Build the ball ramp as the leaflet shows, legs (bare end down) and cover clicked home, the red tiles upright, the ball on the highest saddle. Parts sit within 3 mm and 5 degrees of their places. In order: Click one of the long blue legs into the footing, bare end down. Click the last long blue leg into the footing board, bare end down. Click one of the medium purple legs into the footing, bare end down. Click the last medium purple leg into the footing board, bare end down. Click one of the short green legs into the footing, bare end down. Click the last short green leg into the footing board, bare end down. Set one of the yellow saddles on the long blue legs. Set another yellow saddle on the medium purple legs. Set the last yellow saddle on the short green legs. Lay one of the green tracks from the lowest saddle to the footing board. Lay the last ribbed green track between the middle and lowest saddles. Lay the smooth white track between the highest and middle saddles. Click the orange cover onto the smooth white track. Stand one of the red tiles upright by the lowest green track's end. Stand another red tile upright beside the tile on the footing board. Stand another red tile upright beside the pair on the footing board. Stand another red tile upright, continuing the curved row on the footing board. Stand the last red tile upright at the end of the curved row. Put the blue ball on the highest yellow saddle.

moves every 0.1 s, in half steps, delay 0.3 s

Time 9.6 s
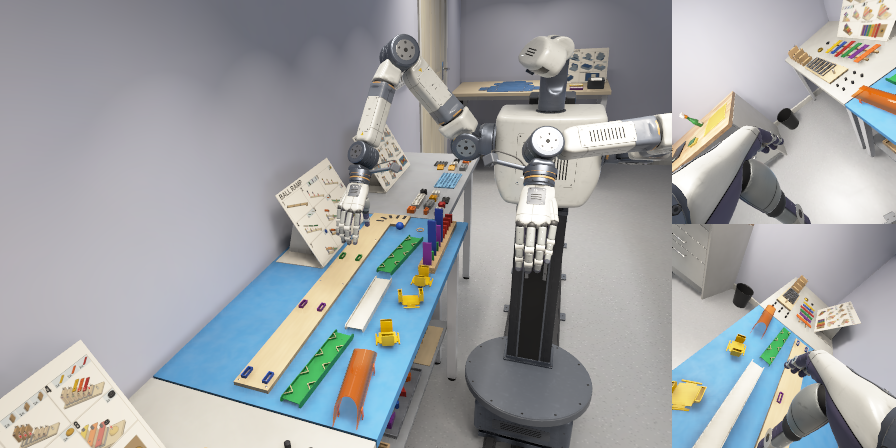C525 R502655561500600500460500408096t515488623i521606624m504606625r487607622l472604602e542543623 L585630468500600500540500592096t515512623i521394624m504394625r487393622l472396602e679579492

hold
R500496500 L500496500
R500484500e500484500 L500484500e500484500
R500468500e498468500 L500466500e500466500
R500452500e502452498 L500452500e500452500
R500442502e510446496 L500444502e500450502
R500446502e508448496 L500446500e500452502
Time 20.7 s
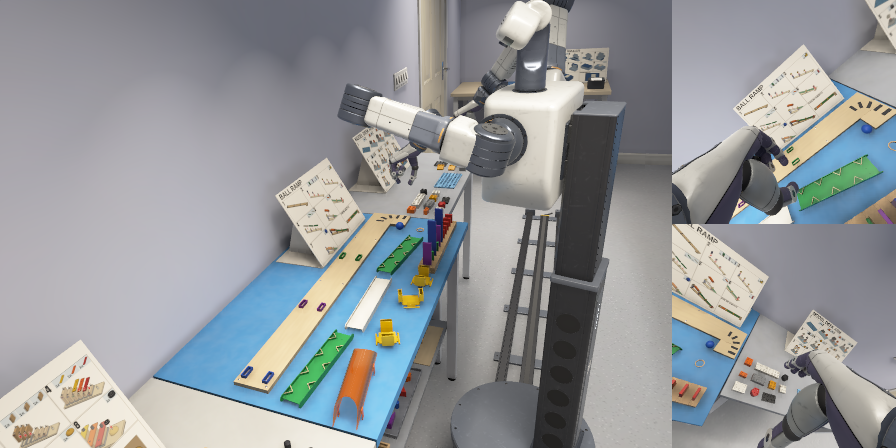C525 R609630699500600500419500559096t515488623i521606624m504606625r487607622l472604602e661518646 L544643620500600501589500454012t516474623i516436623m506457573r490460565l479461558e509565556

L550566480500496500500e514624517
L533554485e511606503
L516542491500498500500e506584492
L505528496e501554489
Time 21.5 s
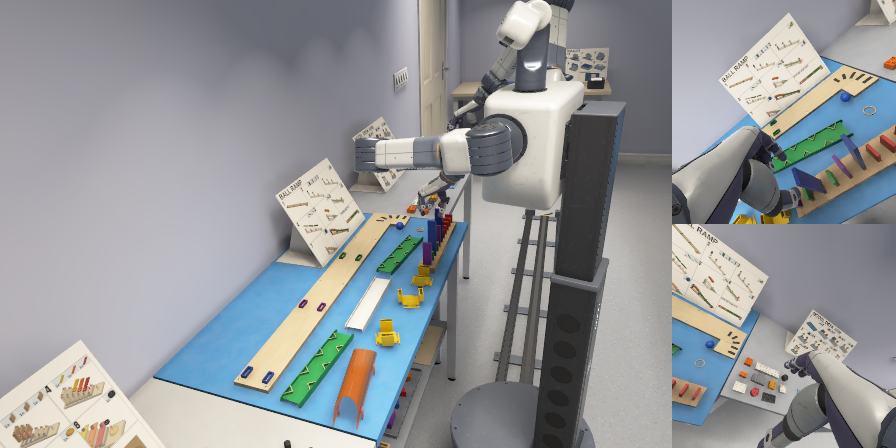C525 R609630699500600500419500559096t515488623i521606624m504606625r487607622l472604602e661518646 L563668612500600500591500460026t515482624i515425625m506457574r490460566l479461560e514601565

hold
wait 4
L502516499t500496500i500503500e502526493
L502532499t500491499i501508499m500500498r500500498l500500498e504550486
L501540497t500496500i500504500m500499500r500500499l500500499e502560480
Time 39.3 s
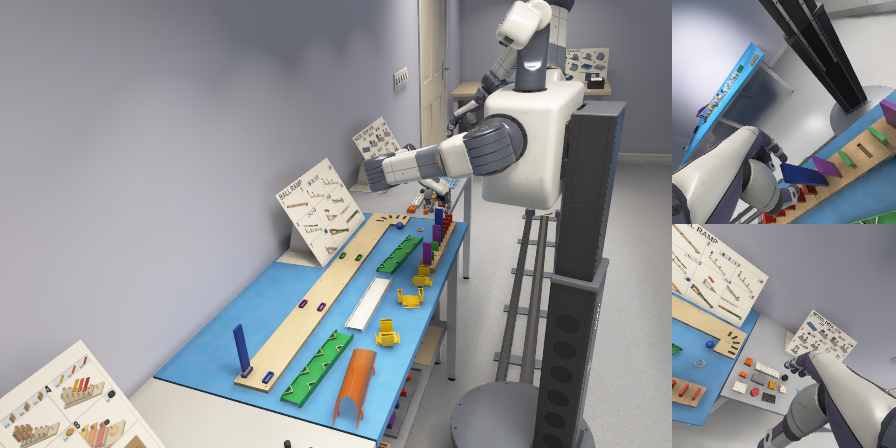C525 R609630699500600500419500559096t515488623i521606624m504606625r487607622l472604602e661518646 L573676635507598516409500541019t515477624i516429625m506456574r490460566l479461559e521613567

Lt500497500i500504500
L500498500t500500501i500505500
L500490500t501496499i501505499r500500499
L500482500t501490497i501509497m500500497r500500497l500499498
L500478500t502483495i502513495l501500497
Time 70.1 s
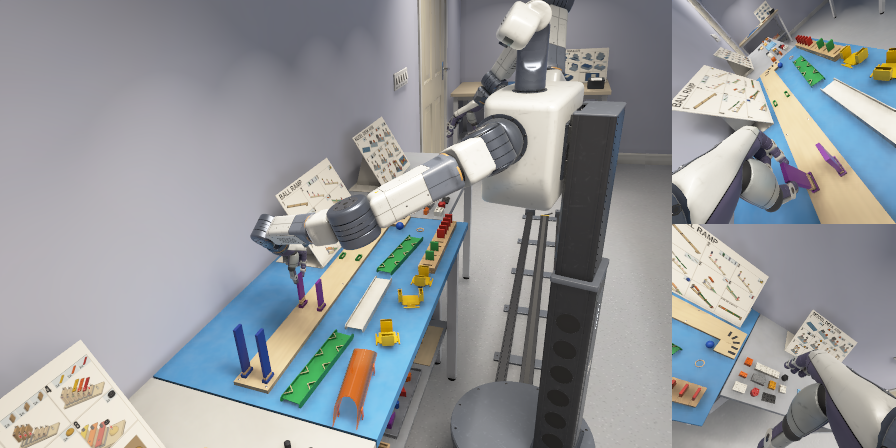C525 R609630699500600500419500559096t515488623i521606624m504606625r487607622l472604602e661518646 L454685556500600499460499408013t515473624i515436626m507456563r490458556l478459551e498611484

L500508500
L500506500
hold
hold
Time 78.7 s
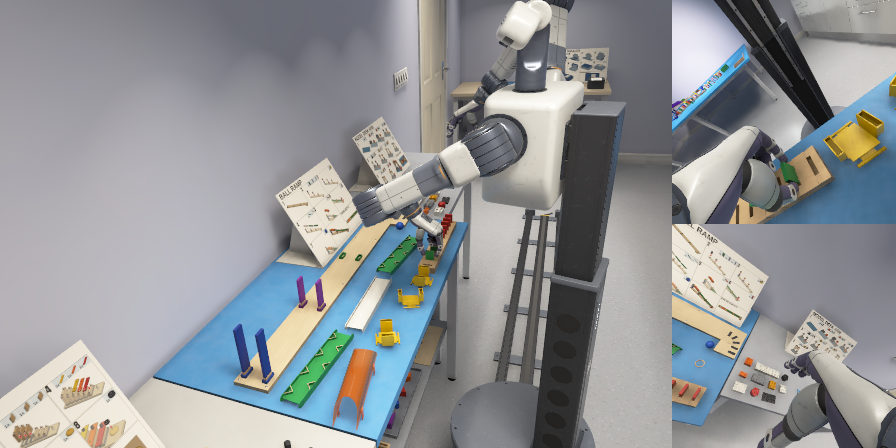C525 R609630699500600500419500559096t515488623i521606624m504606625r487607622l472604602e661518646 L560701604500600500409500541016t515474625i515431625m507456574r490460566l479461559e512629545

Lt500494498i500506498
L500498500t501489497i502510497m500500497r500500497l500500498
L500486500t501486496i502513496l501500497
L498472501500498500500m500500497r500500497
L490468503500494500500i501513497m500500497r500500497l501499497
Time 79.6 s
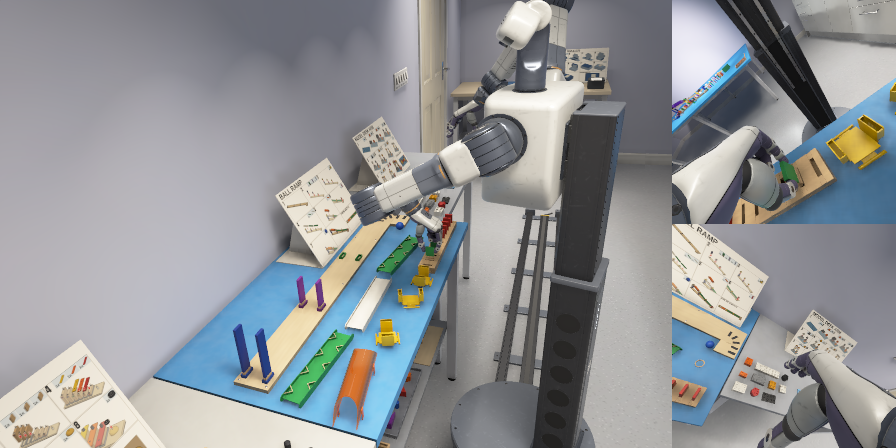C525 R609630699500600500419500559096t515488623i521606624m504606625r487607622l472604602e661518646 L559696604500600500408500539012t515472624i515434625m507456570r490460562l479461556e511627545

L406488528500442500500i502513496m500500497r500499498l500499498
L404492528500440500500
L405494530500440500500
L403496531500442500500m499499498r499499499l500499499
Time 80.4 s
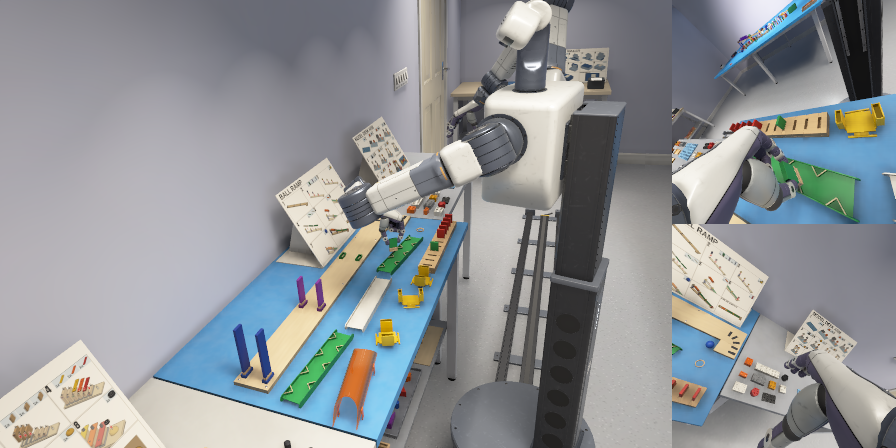C525 R609630699500600500419500559096t515488623i521606624m504606625r487607622l472604602e661518646 L527691614500600499404500473012t515472624i515434625m507456564r490459557l479460552e503623533

L404504528500442500500
L409506529501444502500
L415508529501446502500
L428512525501456502500
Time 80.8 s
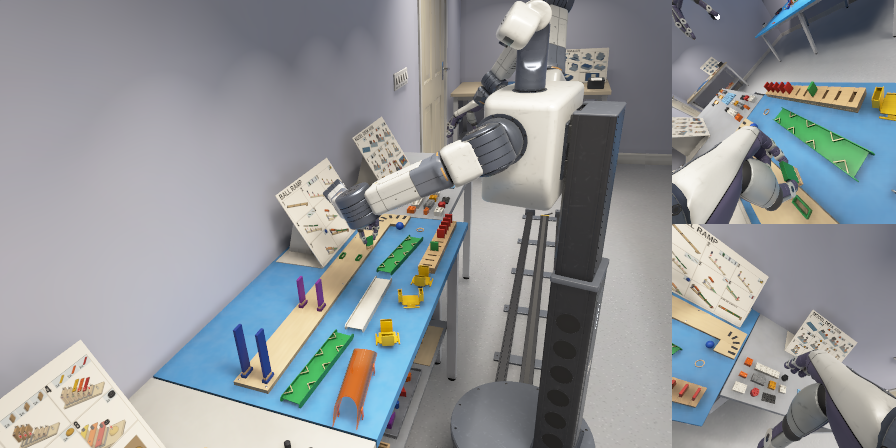C525 R609630699500600500419500559096t515488623i521606624m504606625r487607622l472604602e661518646 L508690620500600499423500436012t515472624i515434625m506455563r490458556l478458551e502622531

L447516517501466502500
L468522510501480502500
L487524504
L496518501501498502500
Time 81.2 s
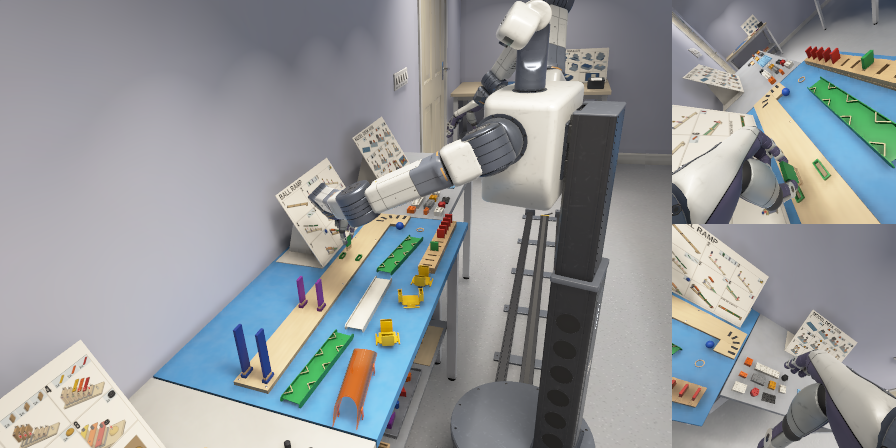C525 R609630699500600500419500559096t515488623i521606624m504606625r487607622l472604602e661518646 L490692626501600499451500413012t515472624i515434625m506455563r490458556l478458551e502621533

hold
hold
hold
hold
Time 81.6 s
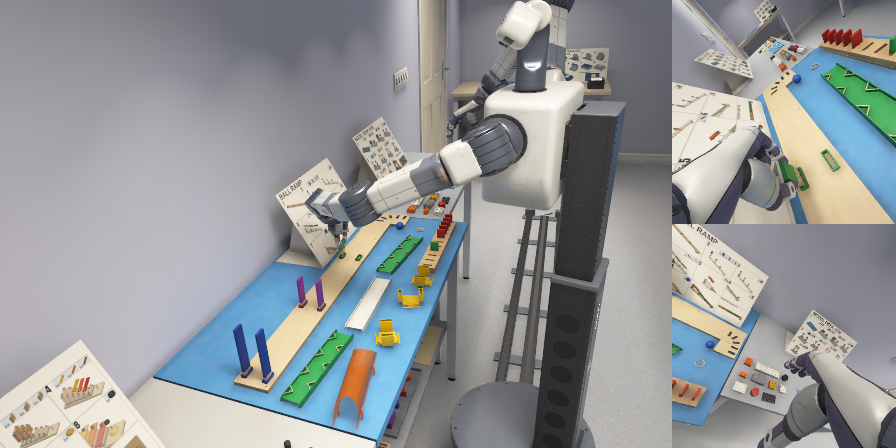C525 R609630699500600500419500559096t515488623i521606624m504606625r487607622l472604602e661518646 L486696627500600499459500409012t515472624i515434625m506455563r490458556l478458551e504623536

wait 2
L501504502497502499500
L501506502
L501506502
hold
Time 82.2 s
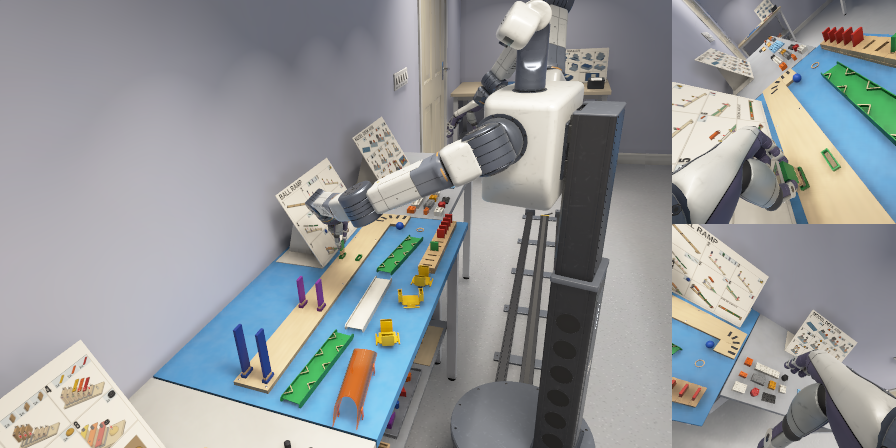C525 R609630699500600500419500559096t515488623i521606624m504606625r487607622l472604602e661518646 L486696627500600499460499409012t515472624i515434625m506455563r490458556l478458551e504623535

L499506498
L500506500
L500508500
L501506502
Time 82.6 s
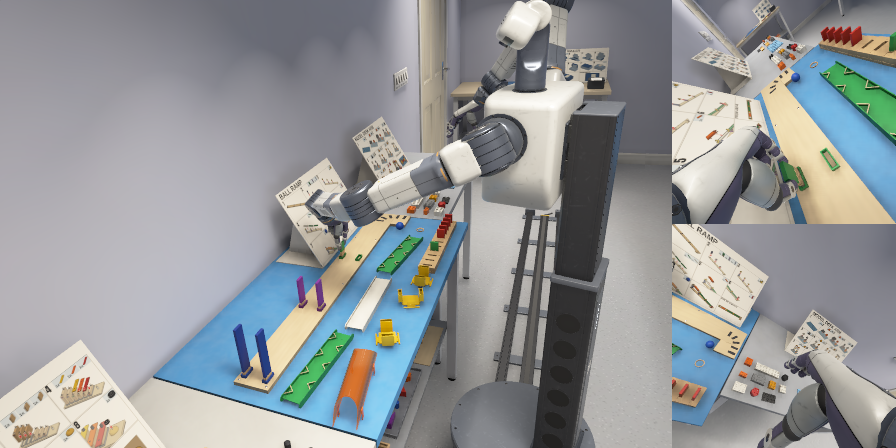C525 R609630699500600500419500559096t515488623i521606624m504606625r487607622l472604602e661518646 L486697627500600498459499409012t515472624i515434625m506455563r490458556l478458551e505623537

hold
L500502500
hold
hold
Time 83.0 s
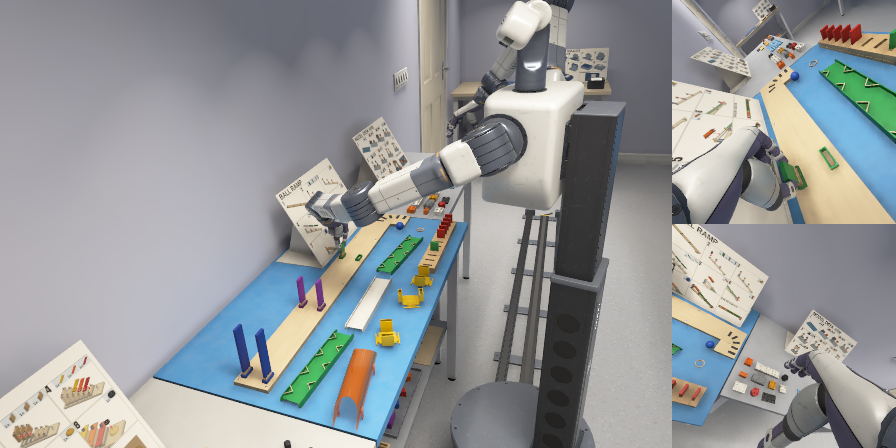C525 R609630699500600500419500559096t515488623i521606624m504606625r487607622l472604602e661518646 L486699627500600498459499409012t515472624i515434625m506455563r490458556l478458551e505624538

hold
L500504500
L500508500t499487497r500499500
L500510500
L500508500
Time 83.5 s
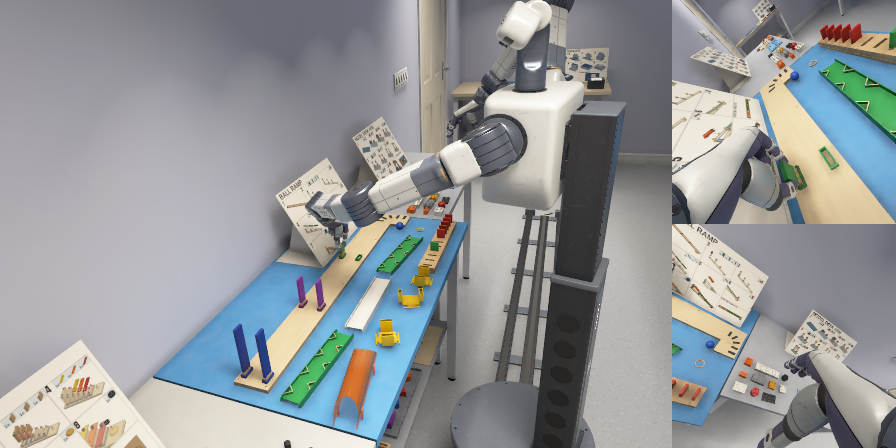C525 R609630699500600500419500559096t515488623i521606624m504606625r487607622l472604602e661518646 L486699627500600498459499409012t515472624i515434625m506455563r490458556l478458551e505624538

L500508500
L501508502
hold
L500508500
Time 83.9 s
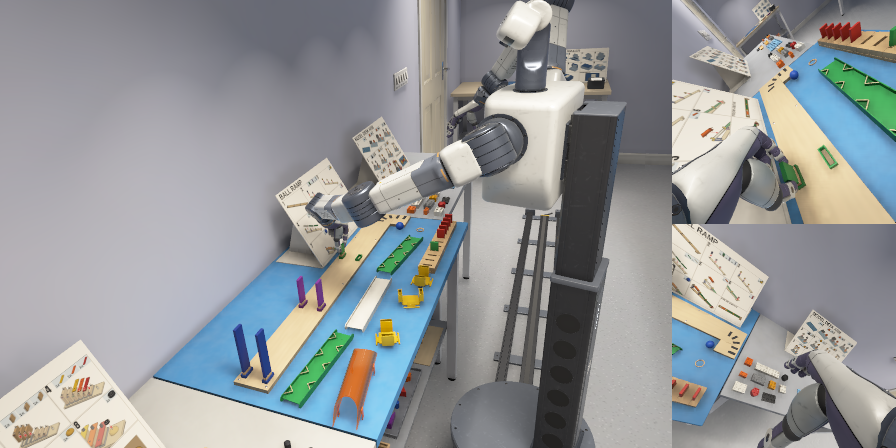C525 R610630699500600500419500559096t515488623i521606624m504606625r487607622l472604602e661518646 L486700627500600499459499409012t514472625i515435625m506455563r490457556l478458551e506624538

hold
Lt501486496i502511497
hold
L500504500
L500496500
L500494500
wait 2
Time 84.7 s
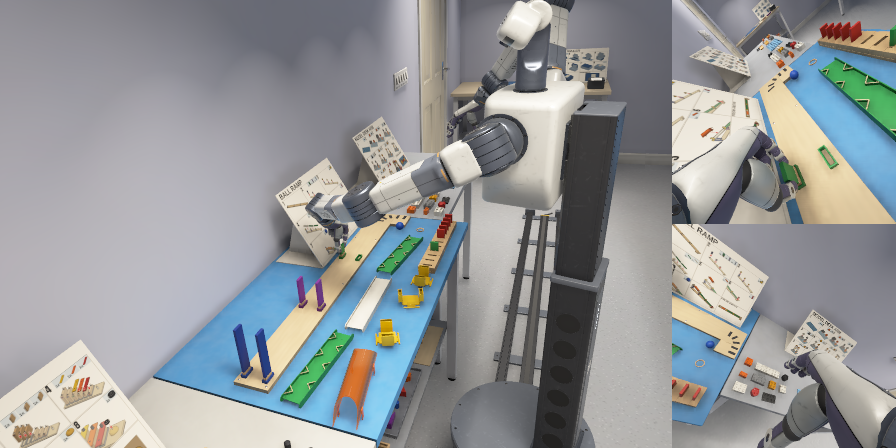C525 R610630699500600500419500559096t515488623i521606624m504606625r487607622l472604602e661518646 L486700627500600499459499409012t515473624i515435625m506455563r490457556l478458551e506624538

hold
L503498501t501493499i501506499
L501500502t500501500i500501500
Lt500502500i500498500
L500498500t500504500i500496500
L502486499t500507500i500492500m500500502r500501502l500501501
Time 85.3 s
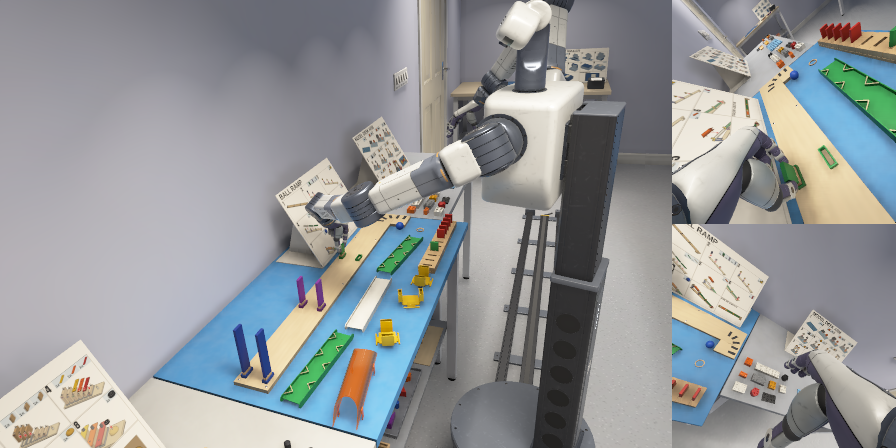C525 R609630699500600500419500559096t515488623i521606624m504606625r487607622l472604602e661518646 L486700627500600498459499409013t515473624i515435625m506455563r490457556l478458551e506624538

L502474499498502501500m500501507r500500504l501503503
L510468499499506498500t500504500m500502508r500501504l500501504
L524472497499514498500t500501500m500501507r500503504l500501503
L549478495499528496500m500500505r500502504l500499504
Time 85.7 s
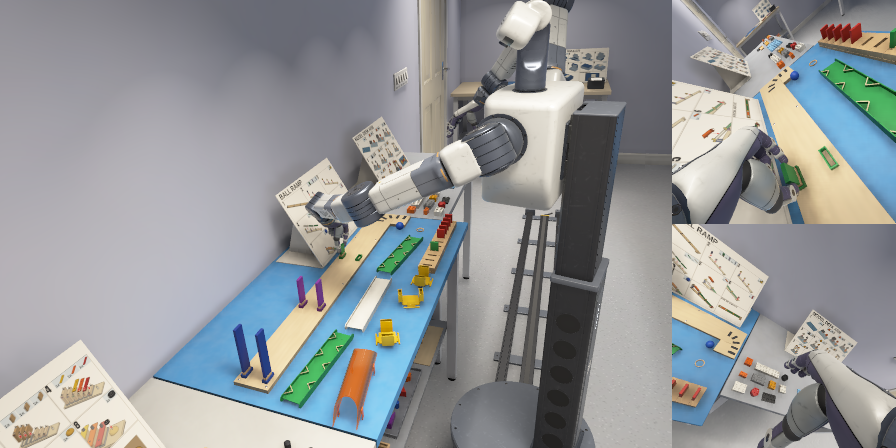C525 R610630699500600500419500559096t515488623i521606624m504606625r487607622l472604602e661518646 L486699627500600499459499409020t515478625i515430625m506455563r490457556l478458551e505624538

L572484494497540497500t500498500i499501500r500502504l501501504
L590488492496550495500r500500502l501501504
L600490491496556495500i500501500m500500501r500500502
L603492493496558495500r500500502
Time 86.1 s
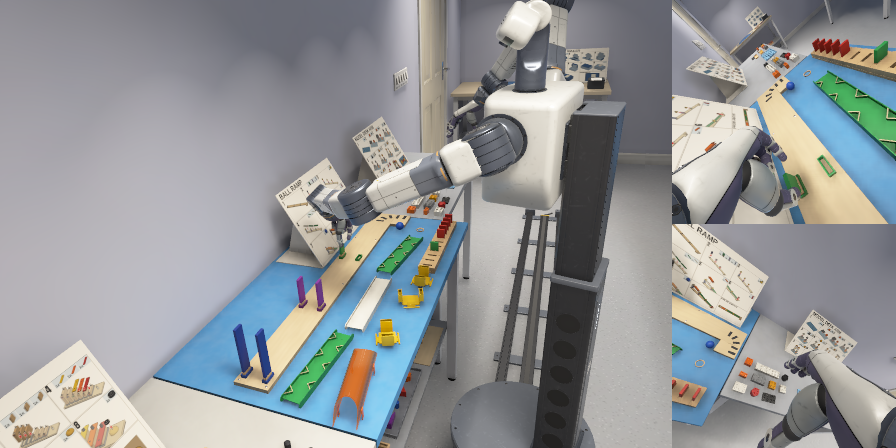C525 R609630699500600500419500559096t515488623i521606624m504606625r487607622l472604602e661518646 L491693627501600498450499413025t515481625i515426625m506457572r490460562l478460555e503622536

L603494493494556495500r500500502
L604496492494558495500
L604498492494558495500
L604500492494558495500
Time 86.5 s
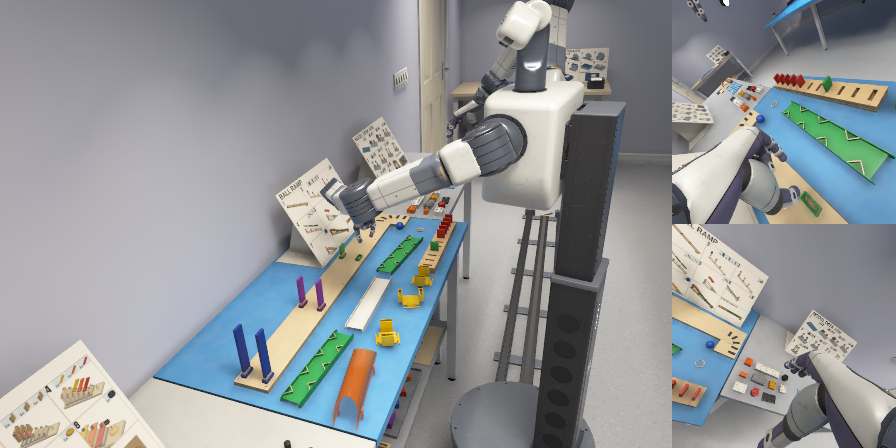C525 R609630699500600500419500559096t515488623i521606624m504606625r487607622l472604602e661518646 L510691625502600495422499437023t515480625i515426625m506457574r490460565l479461559e505622539

L604502492493556498500
L604502492493556498500
L604504492493558498500
L603506493494558500500
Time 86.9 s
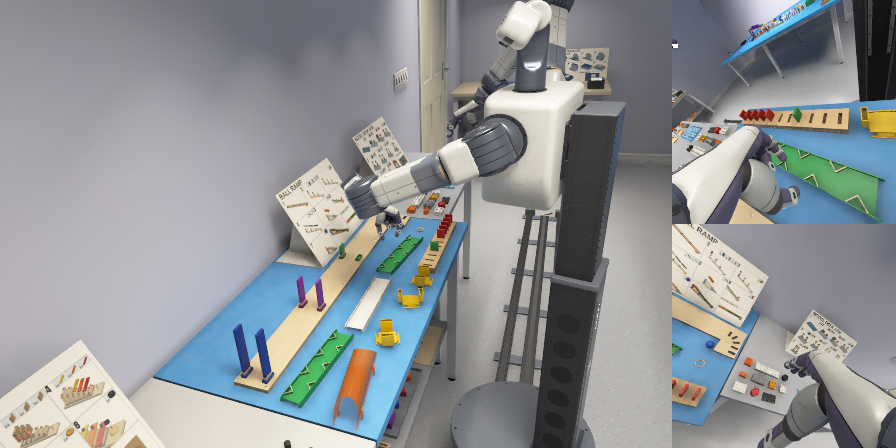C525 R609630699500600500419500559096t515488623i521606624m504606625r487607622l472604602e661518646 L531690623502600491404499473023t515480625i515426625m506457574r490460566l479461559e509622547

L600510491494554500500
L586512494494546500500
L568516495496536501500
L543522497498524501500e541518525
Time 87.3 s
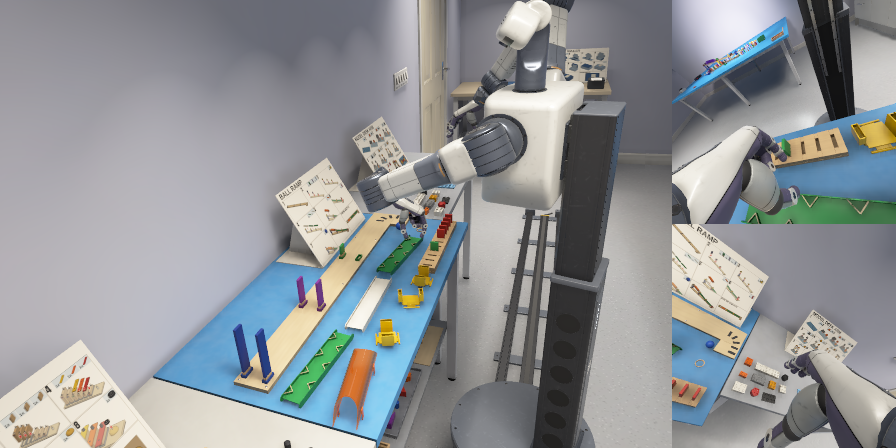C525 R609630699500600500419500559096t515488623i521606624m504606625r487607622l472604602e661518646 L551691621498599486401499513023t515480625i515426625m506457574r490460566l479461559e518623558

L522530497498512501500e534528508
L508534499e526526502
L502530499
L500520500
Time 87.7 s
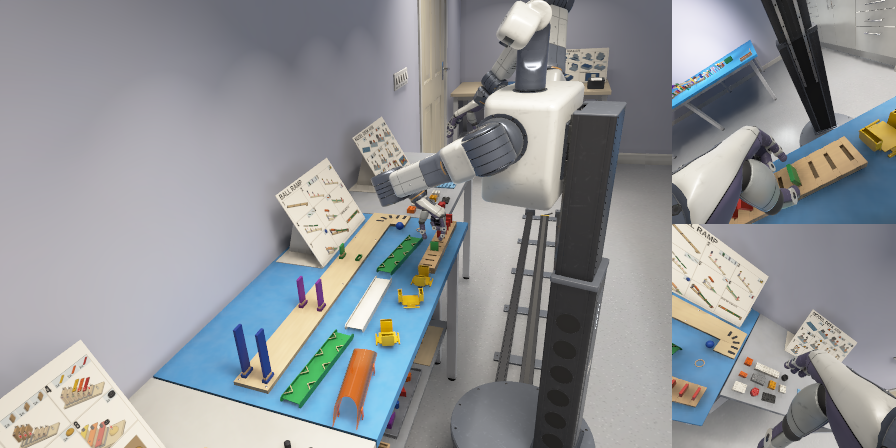C525 R610630699500600500419500559096t515488623i521606624m504606625r487607622l472604602e661518646 L566694620493599485408500539023t515480625i515426625m506457574r490460566l479461559e527625566

L500508500500500500500
hold
hold
hold
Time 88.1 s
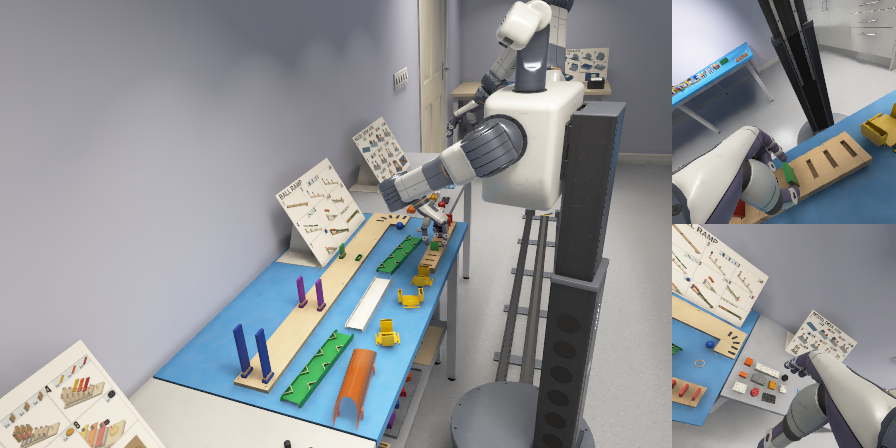C525 R609630699500600500419500559096t515488623i521606624m504606625r487607622l472604602e661518646 L567700620493598484409500540023t515480625i515426625m506457574r490460566l479461559e532629567

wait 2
L498500501t500494500i500505500
hold
L497502499t500494500
Lt500495500i500505500
Lt500495500
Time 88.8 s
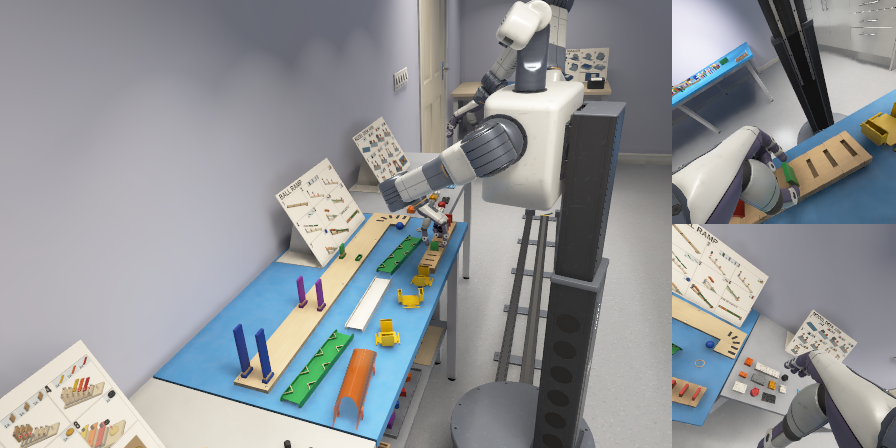C525 R609630699500600500419500559096t515488623i521606624m504606625r487607622l472604602e661518646 L567700620493598484409500541021t515478625i515427625m506457574r490460566l479461559e532629567

Lt500499500i500505500
Lt500495499i500504499
L500498500t501490497i501508498m500500498r500500498l500499498
L500486500t501486495i501512496m500500497r500500497l501500497
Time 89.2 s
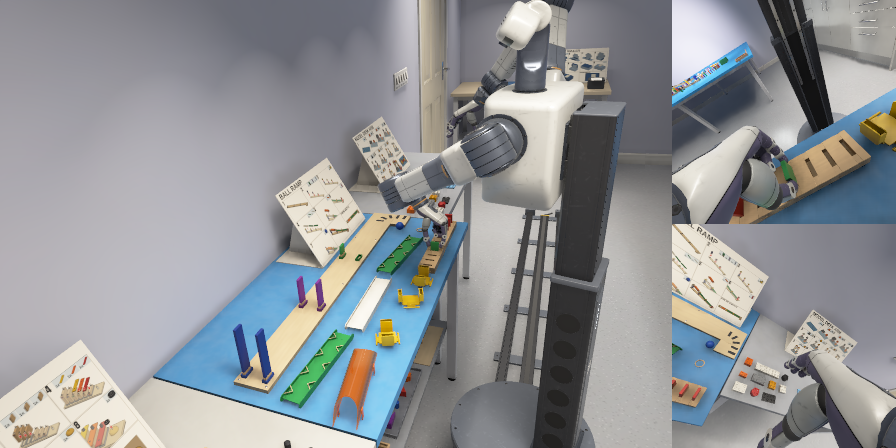C525 R609630699500600500419500559096t515488623i521606624m504606625r487607622l472604602e661518646 L566701620493598484409500541013t515472625i515432626m506457574r490460566l479461559e532629567

L498472501t501487496m500500497r500500497l501500497
L490468501500494500500t501486496i502514496m500500497r500500497l501500498
L479470500500486500500i502513497m500500497r500500497l500500498
L458476501500472500500m500500497r500500497l500500498
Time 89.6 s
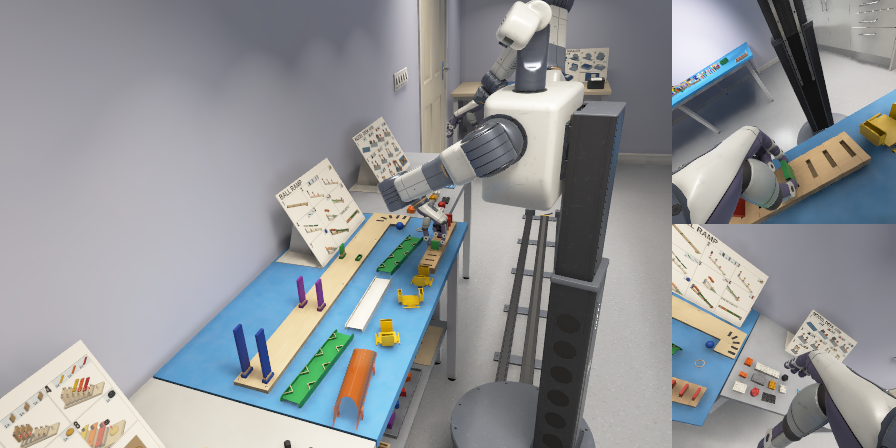C525 R609630699500600500419500559096t515488623i521606624m504606625r487607622l472604602e661518646 L566699620493598484409500541011t515471624i515433625m506457572r490460564l479461557e531629567

L437480501500458500500
L420486500500448500500t501487497m500500497r500500497l500499498
L414488500500444500500
L412492501500442500500i502514496m500500497r500499498l500499498
